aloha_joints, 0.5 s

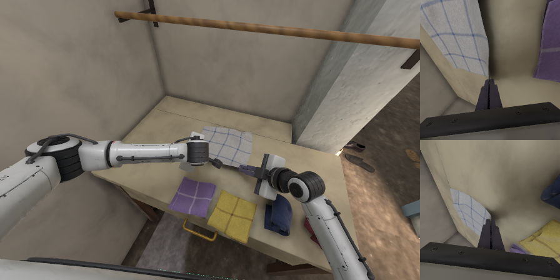R joints 1 16 -19 115 27 -65 -60, 481 -89 819, 56 44 -70, -82 23 -52, 2. L joints 62 24 -91 97 24 -91 -19, 544 142 819, 57 29 -77, -82 22 -52, 2. Torso joints 391. Base. Head 6 49. Camera 148 8 1357, 66 7 -75, 10 -100 0
[1.077, 0.414, -1.596, 1.687, 0.419, -1.583, -0.336, 0.01, 0.010, 0.277, -0.324, 2.013, 0.469, -1.140, -1.053, 0.01, 0.391, 0.000, 0.000, 0.000, 0.099, 0.850]

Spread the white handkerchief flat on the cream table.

[1.031, 0.471, -1.618, 1.809, 0.403, -1.636, -0.293, 0.00, -0.110, 0.266, -0.343, 2.094, 0.411, -1.128, -1.030, 0.00, 0.390, 0.000, 0.000, 0.000, 0.099, 0.849]
